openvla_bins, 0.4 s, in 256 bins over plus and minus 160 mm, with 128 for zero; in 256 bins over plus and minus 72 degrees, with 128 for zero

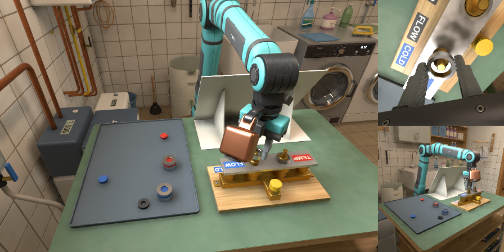R 185 68 641, 1 81 58, 77 36 -52, 36. Base. Camera 1392, 0 -82 -58

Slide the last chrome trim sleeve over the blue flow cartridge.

127 142 137 128 128 128 71 128 128 128
